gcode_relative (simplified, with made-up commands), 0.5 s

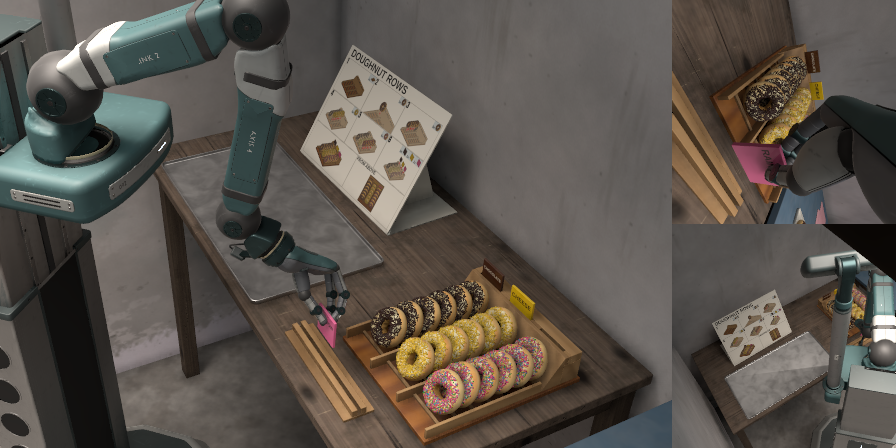R 478 44 909, 41 -41 -82, 70 72 -1, 0, tips 15 38 124, 21 53 126, 4 53 125. Base. Camera 836 -1046 1903, -25 78 -57, 95 31 1

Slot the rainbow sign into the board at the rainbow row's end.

G91 G1 X-0.2 Y0.1 Z6.4 A0.0 B0.0 C0.0 S0.0
M100 (base) 0.4 0.0 0.0
